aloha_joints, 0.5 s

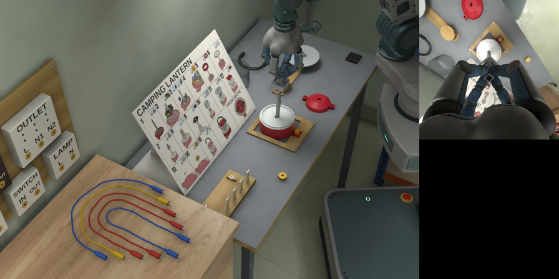R joints 70 -88 13 93 1 75 -41, 477 -45 232, -1 0 -100, 53 85 -1, 10, tips 0 -15 156, 14 0 155, 0 14 155, -15 0 155. Torso joints 576. Base. Camera 673 1286 1370, 1 -68 -73, -100 2 -3
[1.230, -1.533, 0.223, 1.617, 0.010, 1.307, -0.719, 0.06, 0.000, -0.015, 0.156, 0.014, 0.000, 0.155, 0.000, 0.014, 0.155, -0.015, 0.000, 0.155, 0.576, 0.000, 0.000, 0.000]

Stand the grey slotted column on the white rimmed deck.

[1.244, -1.546, 0.236, 1.634, 0.005, 1.271, -0.716, 0.00, 0.000, 0.002, 0.146, -0.011, 0.000, 0.140, 0.000, -0.011, 0.139, 0.009, 0.000, 0.140, 0.576, 0.000, 0.000, -0.001]
